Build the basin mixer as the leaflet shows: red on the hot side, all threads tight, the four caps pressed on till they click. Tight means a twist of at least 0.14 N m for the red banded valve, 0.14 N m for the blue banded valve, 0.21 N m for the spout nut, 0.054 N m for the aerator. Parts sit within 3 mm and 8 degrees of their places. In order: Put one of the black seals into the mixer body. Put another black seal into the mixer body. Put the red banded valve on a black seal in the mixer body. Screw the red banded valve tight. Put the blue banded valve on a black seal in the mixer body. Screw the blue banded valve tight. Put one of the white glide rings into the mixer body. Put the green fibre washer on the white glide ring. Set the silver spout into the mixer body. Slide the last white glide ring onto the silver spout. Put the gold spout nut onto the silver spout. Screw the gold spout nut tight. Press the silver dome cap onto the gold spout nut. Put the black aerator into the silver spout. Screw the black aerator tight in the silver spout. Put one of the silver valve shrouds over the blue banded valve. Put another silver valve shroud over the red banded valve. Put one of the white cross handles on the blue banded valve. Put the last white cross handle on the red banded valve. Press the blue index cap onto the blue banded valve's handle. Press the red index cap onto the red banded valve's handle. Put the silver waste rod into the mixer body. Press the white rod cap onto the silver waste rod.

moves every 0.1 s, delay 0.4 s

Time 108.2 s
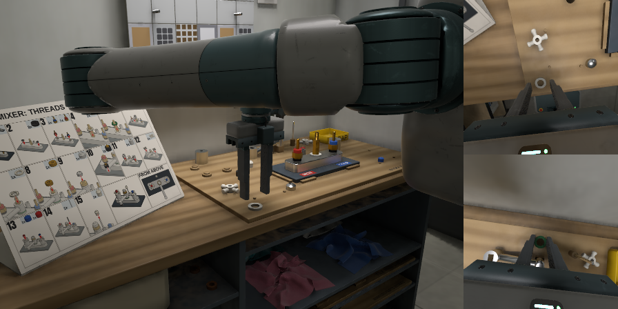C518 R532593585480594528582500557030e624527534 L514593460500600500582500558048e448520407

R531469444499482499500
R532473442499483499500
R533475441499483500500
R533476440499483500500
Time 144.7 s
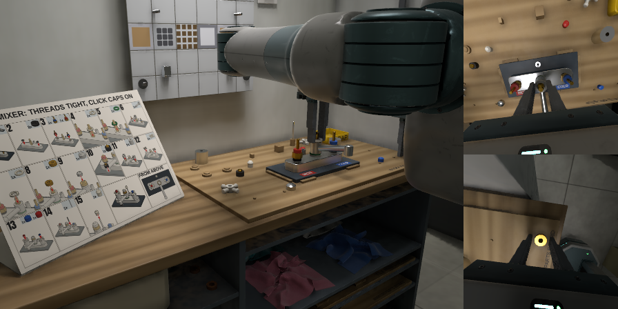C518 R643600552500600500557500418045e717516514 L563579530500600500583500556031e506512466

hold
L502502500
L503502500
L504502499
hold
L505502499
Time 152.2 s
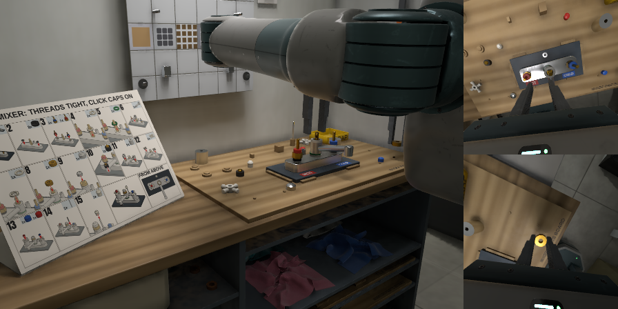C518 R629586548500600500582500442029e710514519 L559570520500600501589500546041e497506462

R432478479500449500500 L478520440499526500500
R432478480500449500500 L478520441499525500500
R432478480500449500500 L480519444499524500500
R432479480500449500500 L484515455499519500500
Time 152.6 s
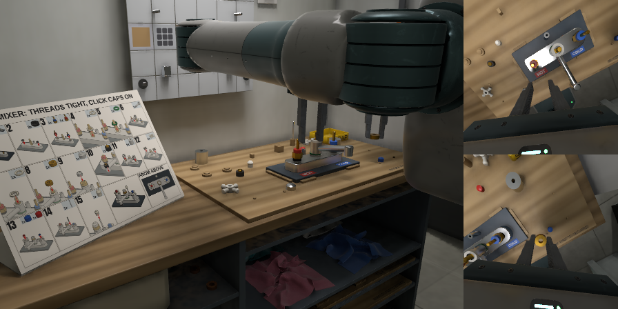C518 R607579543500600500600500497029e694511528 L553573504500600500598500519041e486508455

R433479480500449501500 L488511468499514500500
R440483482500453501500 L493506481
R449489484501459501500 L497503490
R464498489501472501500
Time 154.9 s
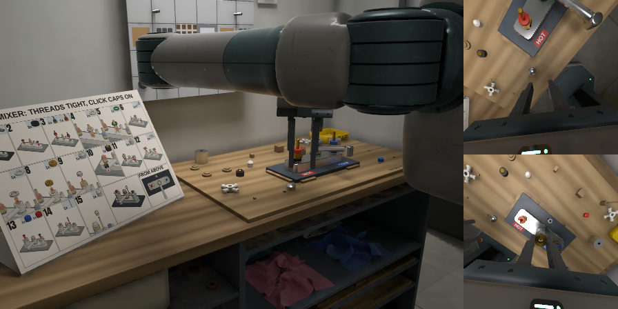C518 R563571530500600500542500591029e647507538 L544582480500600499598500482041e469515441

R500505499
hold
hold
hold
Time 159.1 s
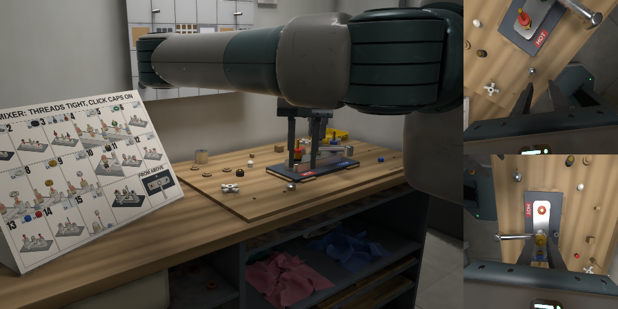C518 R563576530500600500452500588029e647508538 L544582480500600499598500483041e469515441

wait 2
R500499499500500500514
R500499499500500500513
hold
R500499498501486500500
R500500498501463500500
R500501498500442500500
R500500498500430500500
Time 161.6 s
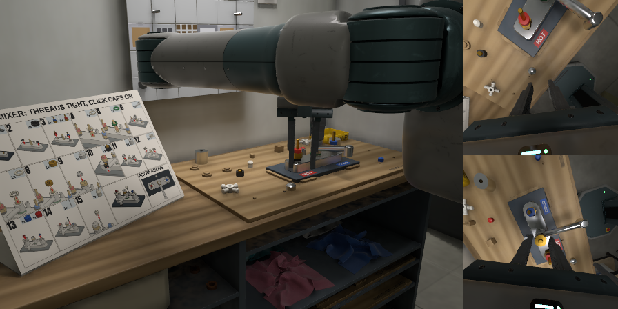C518 R563576530500600500520500402042e647510538 L544582480500600499598500482041e469514441

R500499498500423499500
R500499499500423499500e498499500
R500499499500423499500
R500499499500424500500
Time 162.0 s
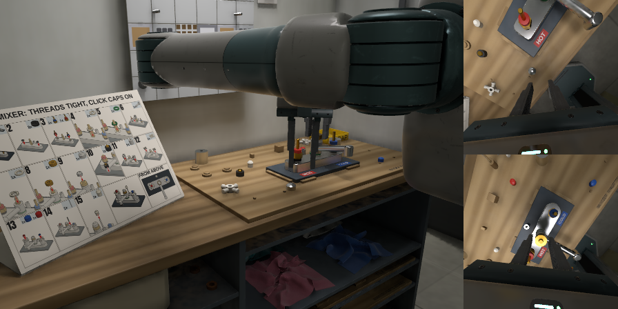C518 R563576530500600500592501460042e648510538 L544582480500600499598500482041e469514441

R500499499500438500500
R501499499501461500500
hold
R500499498500493500460
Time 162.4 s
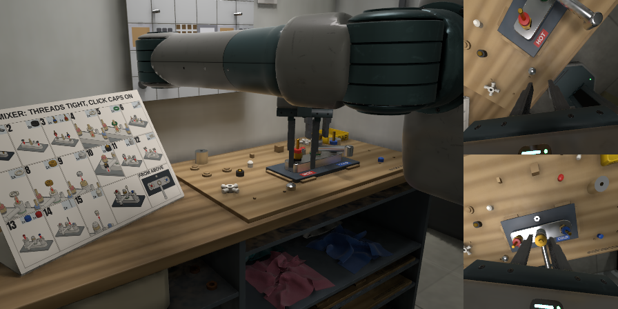C518 R563576530500600500590500543042e647510538 L544582480500600499598500482041e469514441

R500499498500498500460
R500499499500500500469
R500499499500500500500
hold
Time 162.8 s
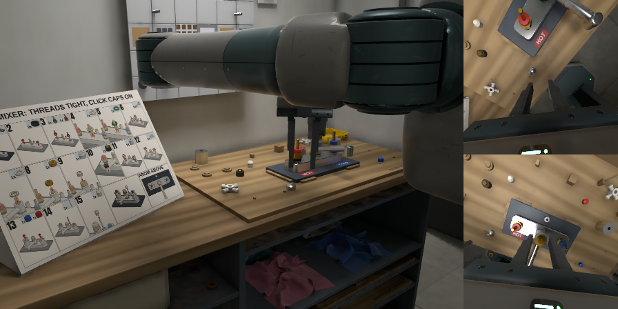C518 R563576530500600500564500577039e648510538 L544582480500600499598500482041e469514441

hold
R500499499500523500500
R500499499500547500500
R500499499500566500500e499500500
R500499499500573500500
R500499499500575501500
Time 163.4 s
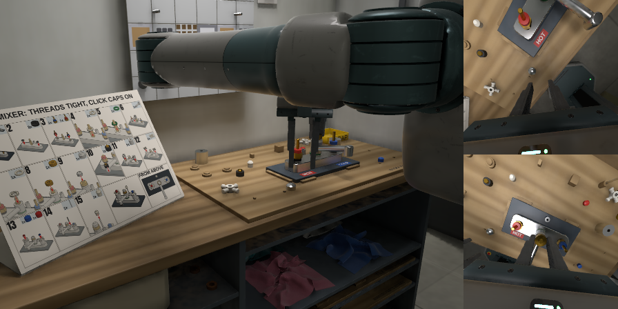C518 R563576530500600500567500574031e647510538 L544582480500600499598500482041e469514441

R500499499500576501500e500499500
R500499499500577501500
R500499499500577501500
R500499499500577501500
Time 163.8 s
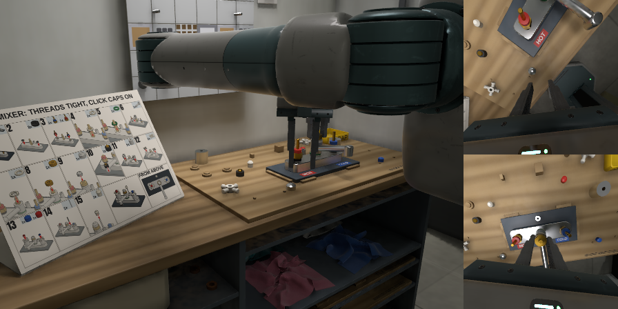C518 R563576530500600500600500509031e647510538 L544582480500600499598500482041e469514441

R500499499500577501500e499499500 Le500502500
R500499499500577501500
R500499499501577501500
R500499499501577500500
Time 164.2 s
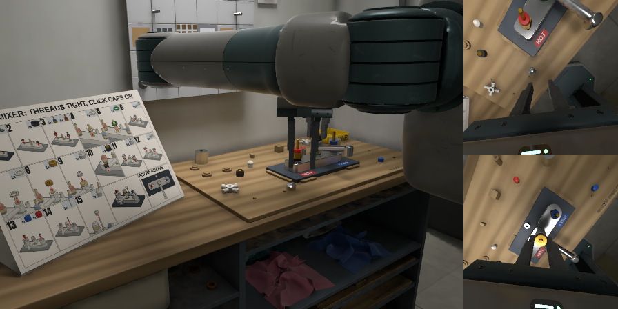C518 R563576530500600500579500439031e647509538 L544582480500600499598500483041e469514441

R500499499501577500500
R500499499501577500500e498498500
R500499499501577500500
R500499499500577500500
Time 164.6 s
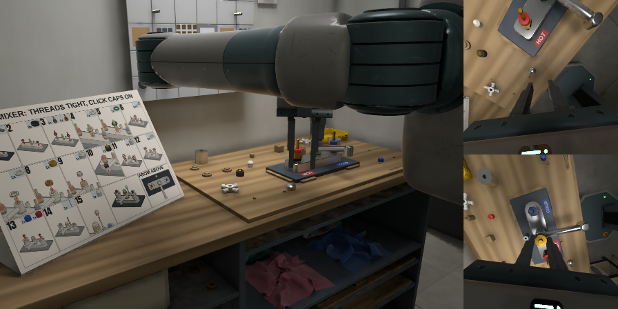C518 R563576530500600500496500400031e647509538 L544582480500600499598500482041e469515441

R500499499500576500500
R500499498500576500500
R500499498501577500500e499498500
R500499498500577500500
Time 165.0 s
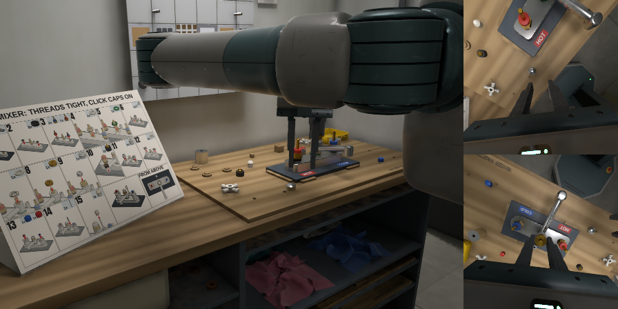C518 R563576530500600500422500437031e647509538 L544582480500600499598500482041e469514441

R500499498500577500500
R500499498500577500500
R500499498500573500500e498499500
R500499498500553500500
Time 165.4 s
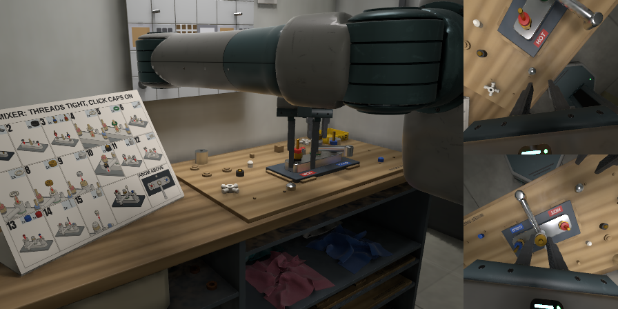C518 R563576530500600500400500506031e647509538 L544582480500600499598500482041e469514441

R500499499500530500500
R500499499500513500500
hold
hold
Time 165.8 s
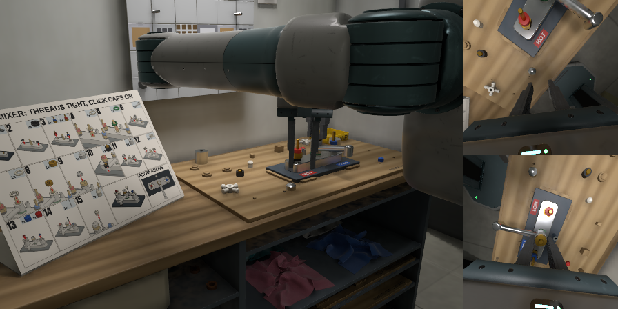C518 R563576530500600500437500577031e647508538 L544582481500600499598500482041e469514441

hold
R500499498500500500515
R500499498500500500511
hold
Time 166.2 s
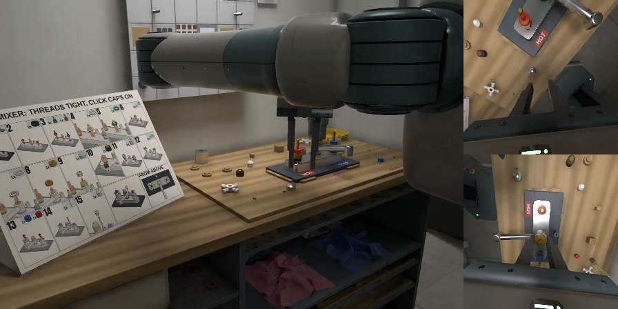C518 R563576530500600500451500587031e647508538 L544582480500600499598500482041e469514441

hold
R500499499500496500500
R500499499500477500500
R500499499500454500500
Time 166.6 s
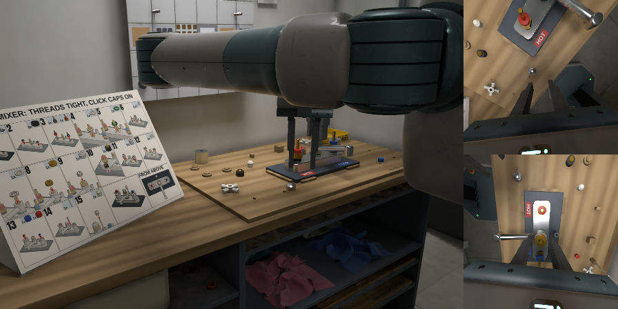C518 R563577530500600500451500587042e647508538 L544582480500600499598500482041e469514441

R500499499500437500500
R500499499501429500500e499500500
R500499499501426500500
R500499499501425500500
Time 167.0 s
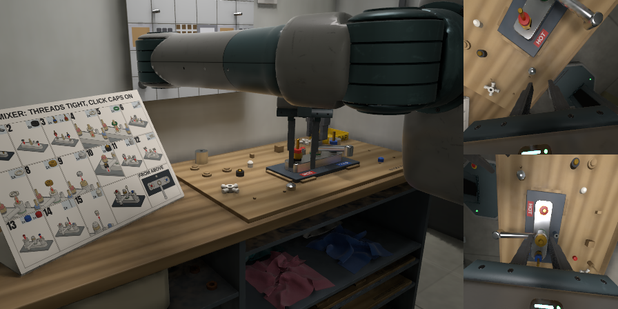C518 R563576530500600500435500576042e647508538 L544582480500600499598500482041e469514441

R500499499500424500500
R500499499500424500500
R500499499500424500500
R500499499500424500500
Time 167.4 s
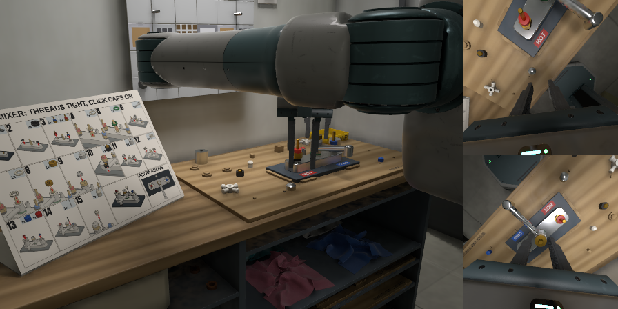C518 R563576530500600500401500517042e647508538 L544582480500600499598500482041e469514441

R500498499500424500500e499500500
R500498499500424500500
R500498499501424500500
R500499499501424500500
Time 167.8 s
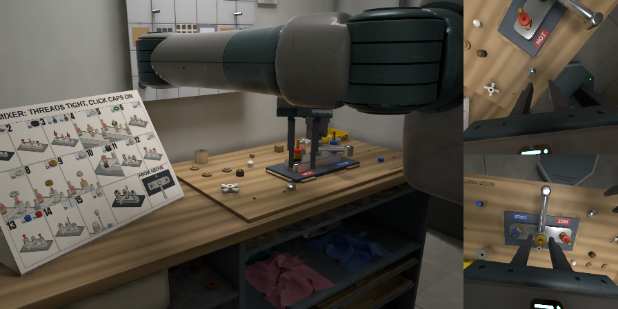C518 R563577530500600500422500438042e647509538 L544582480500600499598500482041e469514441

R500499499500424500500
R500499499500425499500e499499500
R500499499500425499500
R500499498500424500500
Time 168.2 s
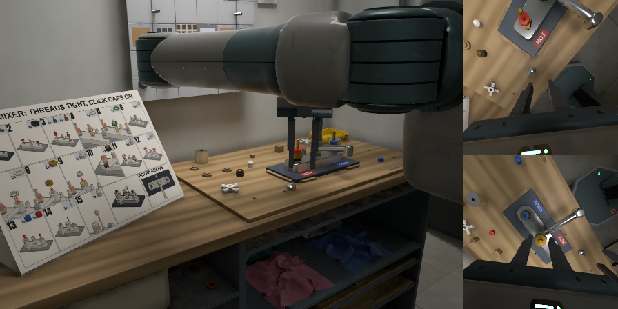C518 R563576530500600500505500400042e648509538 L544582480500600499598500482041e469514441

R500499498500424500500
R500499499500424500500
R500499499501424500500
R500499499501424500500
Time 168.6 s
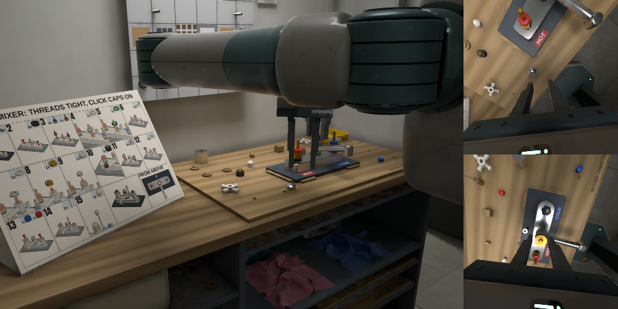C518 R563576530500600500570500429042e647509538 L544582480500600499598500482041e469514441

R500499499501424499500e499498500
R500499499500428499500
R500499499500448499500
R500499499500470500500
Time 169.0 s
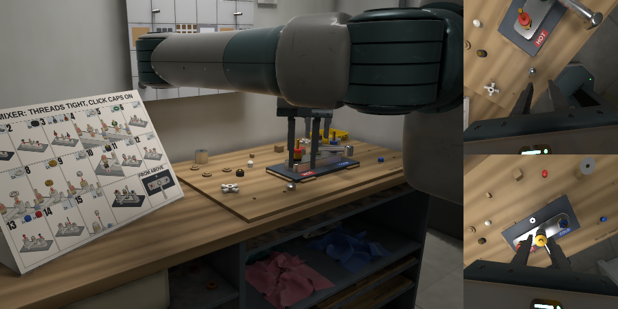C518 R563576530499600500599501516042e648510538 L544582480500600499598500482041e469514441

hold
R500499499500496500460
R500499498500499500460
R500499499500500500470
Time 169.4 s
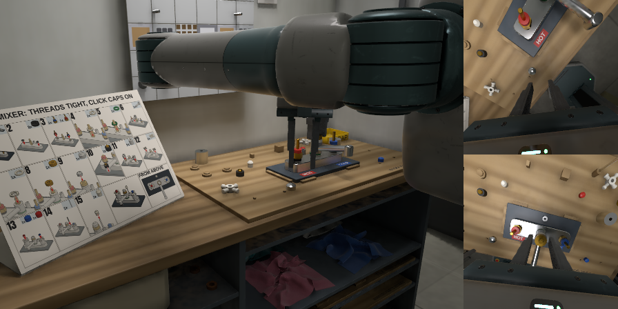C518 R563576530500600500570500571042e647510538 L544582480500600499598500482041e469515441

hold
hold
hold
R500499498500523500500
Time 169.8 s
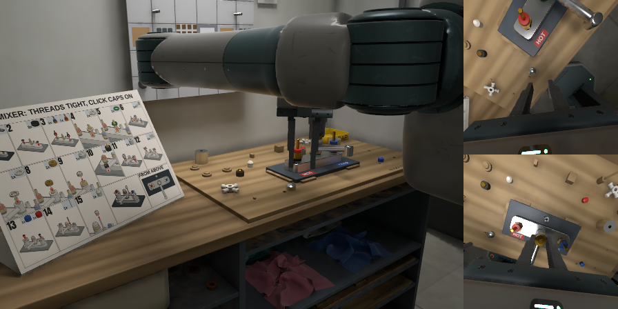C518 R563576530500600500568500574029e648510538 L544582480500600499598500482041e469514441

R500499498500547500500
R500499498500565500500
R500499498500572500500
R500499498500574500500e499499500
R500499498500575500500
R500499498500576500500
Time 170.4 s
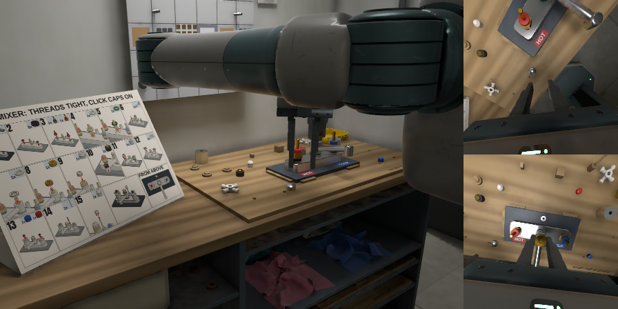C518 R563576530500600500590500543029e647510538 L544582481500600499598500482041e469515441

R500499498500576500500
R500499498500576501500
R500499499500576501500e500500500
R500499499500576501500
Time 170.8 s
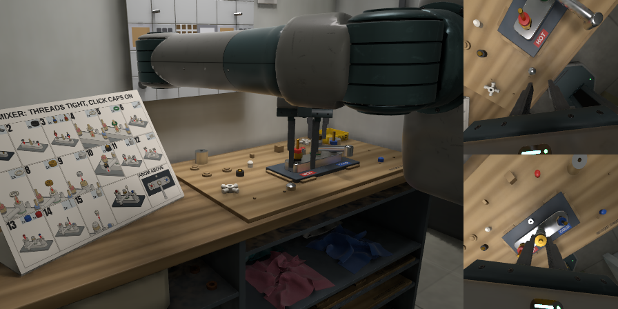C518 R563577530500600500593500463029e647509538 L544582480500600499598500482041e469514441

R500499499500576501500
R500499499500576501500
R500499499500576501500e499498500 Le500502500
R500499499500576501500
